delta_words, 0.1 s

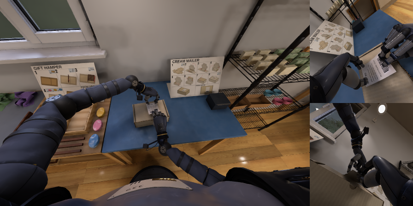R -4 561 359, -19 34 92, -7 -94 34, 0, tips 16 39 123, 24 50 125, 5 51 125, -10 43 56, -22 42 51. L -21 561 443, -1 100 -1, -95 -1 -31, 34, tips 15 -22 124, 24 -71 125, 6 -71 125, -10 -40 66, -22 -39 59. Base. Head -5 52. Camera 669, 0 79 61, 100 0 0

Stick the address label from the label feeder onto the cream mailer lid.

R right 0 tipaway 0t501507498i498494498m500496498r500499500l501499500 L right 1 down 17 tipaway 0 open 1t500500500i500500500m500500500r500500500l501500500 B500500500
